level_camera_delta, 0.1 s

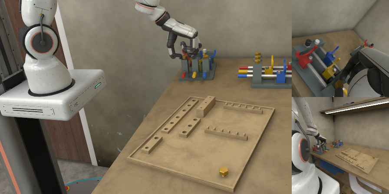R 113 445 1288, 0 100 0, 100 0 5, 10, tips 24 44 155, 25 89 157, 9 62 105, -14 57 94, -31 56 85. Base. Camera 541, -6 42 90, 99 13 0

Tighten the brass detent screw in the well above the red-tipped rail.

R500500501500501500497t500500500i500495500m500500500r500500499l500500500 B500500500
